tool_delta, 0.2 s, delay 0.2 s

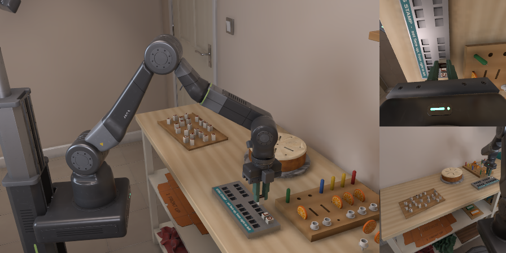R 194 726 1025, -1 100 1, 93 0 36, 19. Base. Camera 802, -2 42 91, 100 4 0

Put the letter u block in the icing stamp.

R483498510500500501493
